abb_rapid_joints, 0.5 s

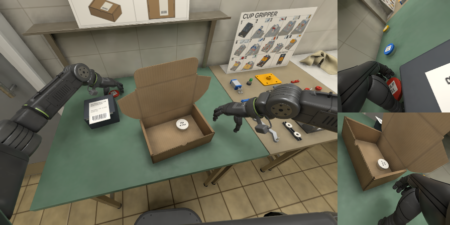R joints 110 81 -122 130 81 -42 5, 414 -239 922, -1 0 -100, 70 71 -1, 69, tips 13 -1 104, 18 80 105, 3 80 105, -11 80 102, -24 80 90. L joints 63 36 -58 61 81 -59 -40, 663 231 868, 8 7 -99, -62 78 0, 78, tips 12 6 105, 17 -84 105, 3 -84 105, -11 -85 102, -23 -84 88. Torso joints 692. Base. Camera 130 -6 1357, 63 -5 -77, -7 -100 0
T_ROB_R: MoveAbsJ [109.7,81.3,-122.0,129.9,81.4,-41.9,4.7], vmax, fine, tool0;
T_ROB_R: g_MoveTo 68.6;
T_ROB_R: Set_thumb [12.7,-1.5,104.0];
T_ROB_R: Set_index [17.5,79.6,104.7];
T_ROB_R: Set_middle [3.4,79.7,104.9];
T_ROB_R: Set_ring [-10.9,80.4,101.7];
T_ROB_R: Set_little [-23.6,80.2,89.7];
T_ROB_L: MoveAbsJ [63.2,36.1,-58.0,61.3,81.5,-59.0,-39.6], vmax, fine, tool0;
T_ROB_L: g_MoveTo 77.7;
T_ROB_L: Set_thumb [12.2,6.0,104.6];
T_ROB_L: Set_index [17.5,-84.4,105.3];
T_ROB_L: Set_middle [3.5,-84.4,105.4];
T_ROB_L: Set_ring [-10.9,-84.9,101.9];
T_ROB_L: Set_little [-22.9,-84.3,87.7];
Set_torso [692.1];
Set_base [0.0,0.0,0.0];

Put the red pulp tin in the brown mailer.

T_ROB_R: g_MoveTo 68.4;
T_ROB_R: Set_thumb [12.7,-1.4,104.0];
T_ROB_R: Set_index [18.0,80.2,104.9];
T_ROB_R: Set_middle [3.4,79.1,104.9];
T_ROB_R: Set_little [-23.7,81.1,89.7];
T_ROB_L: MoveAbsJ [63.1,36.0,-58.0,61.2,81.4,-58.8,-39.6], vmax, fine, tool0;
T_ROB_L: g_MoveTo 46.0;
T_ROB_L: Set_thumb [12.4,-10.9,104.9];
T_ROB_L: Set_index [17.4,-65.3,105.4];
T_ROB_L: Set_middle [3.5,-65.6,105.4];
T_ROB_L: Set_ring [-10.9,-65.0,102.0];
T_ROB_L: Set_little [-22.9,-69.7,91.9];
